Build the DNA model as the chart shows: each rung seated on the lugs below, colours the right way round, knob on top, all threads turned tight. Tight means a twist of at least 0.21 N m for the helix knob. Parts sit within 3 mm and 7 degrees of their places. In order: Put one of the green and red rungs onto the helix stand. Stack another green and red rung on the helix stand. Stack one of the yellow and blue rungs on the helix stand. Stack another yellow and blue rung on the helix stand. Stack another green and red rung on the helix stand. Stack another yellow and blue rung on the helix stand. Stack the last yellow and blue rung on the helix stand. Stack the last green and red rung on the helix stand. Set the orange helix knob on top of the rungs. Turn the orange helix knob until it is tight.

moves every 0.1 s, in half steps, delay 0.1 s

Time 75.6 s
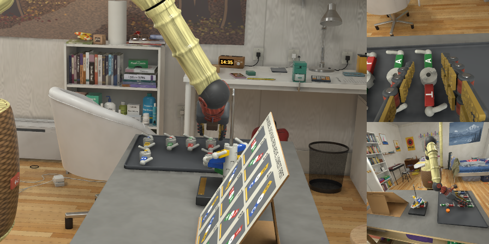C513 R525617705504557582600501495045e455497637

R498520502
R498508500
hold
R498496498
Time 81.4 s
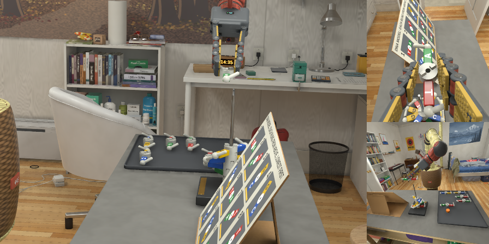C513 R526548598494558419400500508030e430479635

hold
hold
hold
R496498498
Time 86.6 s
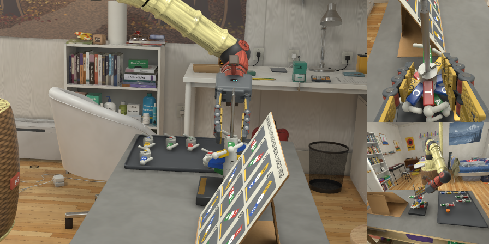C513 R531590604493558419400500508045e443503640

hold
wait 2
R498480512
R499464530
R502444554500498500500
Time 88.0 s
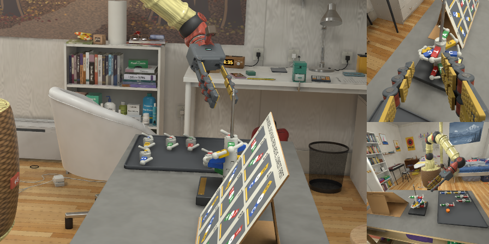C513 R526575641538557427411500454045e418481652

R472506563504436502500
R470508563506436504500
R470512561506436506500
R470514559506434508500
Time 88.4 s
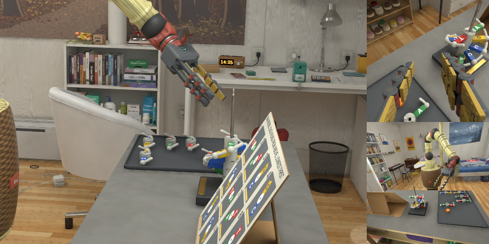C513 R520577655565560454442499418045e402472647

R470516557506434512500
R470516555507436516500
R472518555507436518500
R472520553503436520500
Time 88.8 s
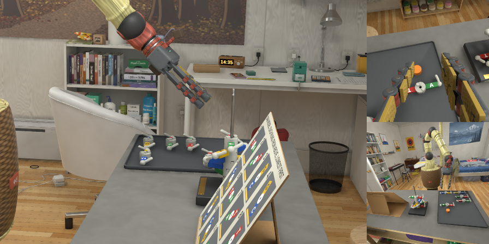C513 R514581668573568490487499401045e392466639

R472522551501434518500
R474522551502434514500
R474522549502434510500
R474522547502436502500
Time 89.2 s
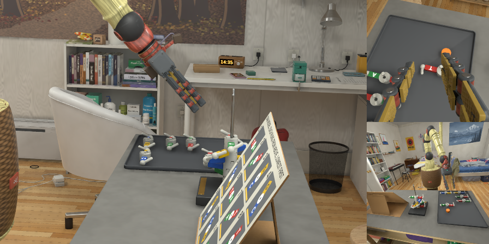C513 R508587679562575522534499406045e393464636

R477522543504438494500e509540482
R475522543510438490500
R478522545514438488500
R476528545516436489500
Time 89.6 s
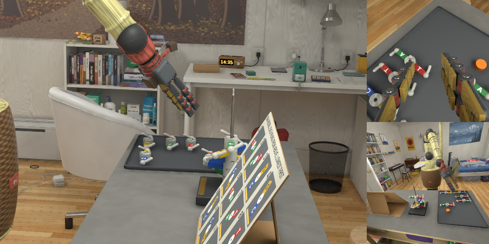C513 R503593690549570551572500431045e395473632

R478530545518436487500
R476534545520436491500
R477536543518440493500
R481536535512448496500
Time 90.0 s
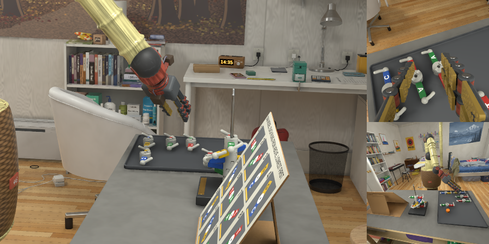C513 R497601700523560577596500471045e407486631

R481538527506456498500
R487534518504470498500
R494528508502484500500
R498512500500494500500
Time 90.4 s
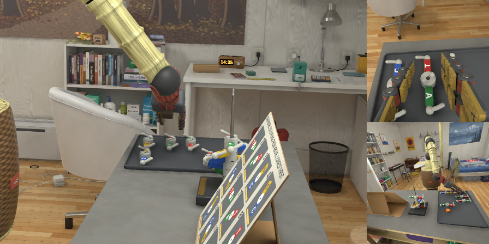C513 R494609705505558582600500494045e418495633

R500500498
hold
Re532488507
hold
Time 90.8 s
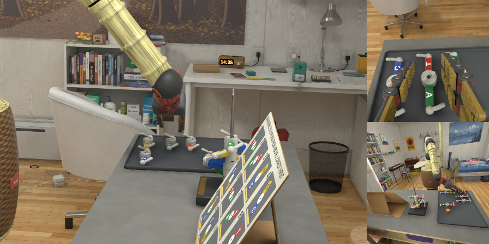C513 R494609705504558582600500495045e419495634

R498498498
R496500498
R496512502
R498528506
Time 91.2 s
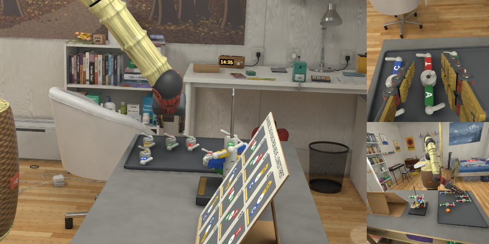C513 R494611705504558581600500495045e419496634

R498538508
R500536508
R498528504
R496520502
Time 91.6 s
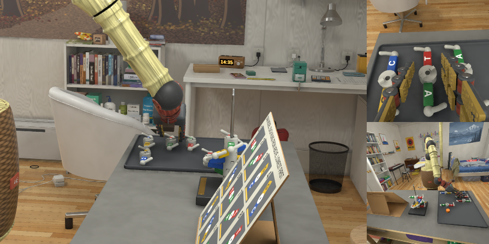C513 R495619707504558581600500495045e422500635

hold
hold
hold
R498498498500502500460
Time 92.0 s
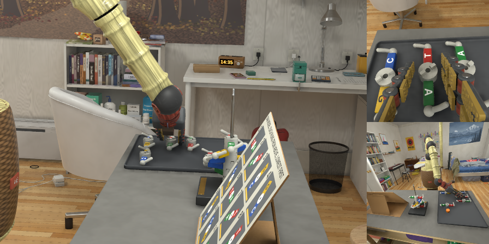C513 R495621707504558582600500495045e423503635

R498498498500502500460
R498496498500500500460
hold
hold
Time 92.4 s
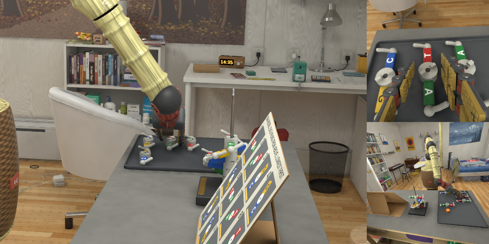C513 R495621707505558581600500494039e423503635

R498496500500500498460
hold
hold
hold
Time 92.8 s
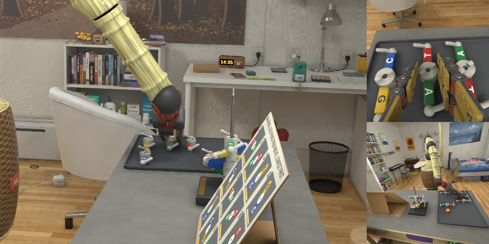C513 R495621707505558581600500494031e422502636

hold
hold
hold
R498474498
R498452496
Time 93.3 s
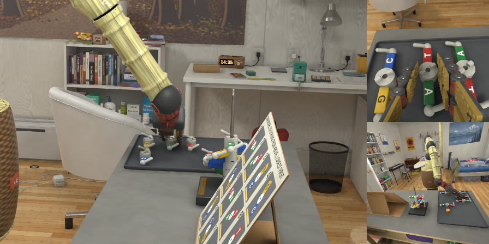C513 R495621707505558581600500494030e422501635

R504430492500504500500
R509422484500510502500
R525414469500520500500
R538412453500530500500
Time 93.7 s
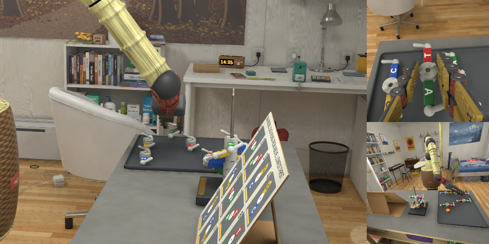C513 R496606705510558581599500488030e416490633

R542414441502536500500
R538420431500540500500
R531426423500542500500
R525430419500542500500
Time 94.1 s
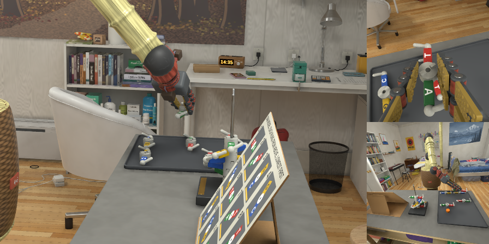C513 R505589692532558575592500461030e404478627

R521436415500542500500
R519438411498544500500
R515440408498544500500
R513440406498544500500
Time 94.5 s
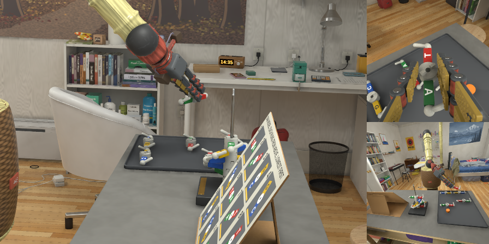C513 R509577676551557564578500438030e394470624

R511442404500544500500
R511442404498544500500
R509444404498544500500
R509444402498544500500
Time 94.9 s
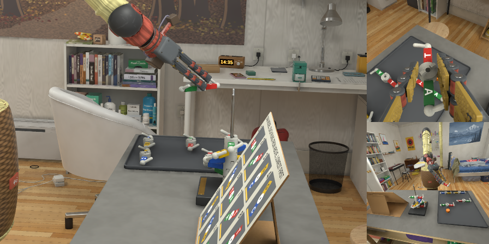C513 R512565656569557545555500416030e381463621

R509446402500544500500
R509446404500546500500
R509448404498548502500
R509448404498548502500
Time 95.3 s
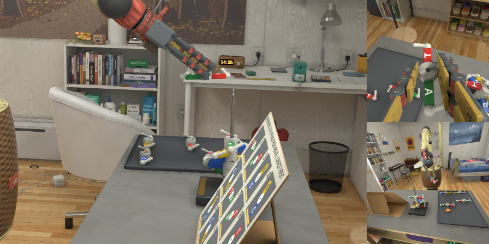C513 R514554636579557521526500403030e371458620

R511452404498550500500
R513456406498552500500
R515458410498556500500
R517464415498558500500
